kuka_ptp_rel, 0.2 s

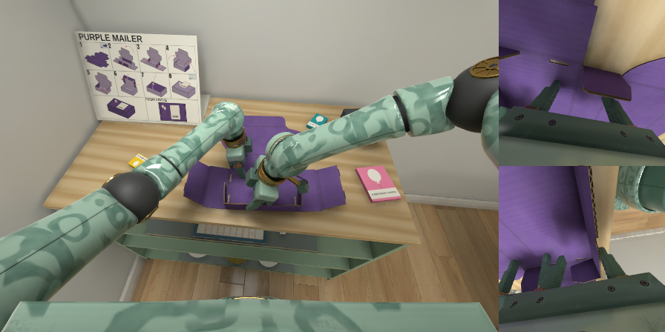R joints 93 17 -125 101 87 -41 12, 401 -5 860, 4 35 -94, -100 3 -3, 61. L joints 52 -2 -45 50 69 -99 -27, 538 21 816, -1 -18 -98, 100 -3 0, 79. Torso joints 372. Base. Head 0 55. Camera 125 0 1398, 57 0 -82, 0 -100 0

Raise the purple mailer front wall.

R: PTP_REL {A1 -2.72, A2 -0.05, A3 -0.19, A4 -2.73, A5 -0.15, A6 0.81, A7 -2.40}
R: GRIP(60.3)
L: GRIP(79.5)
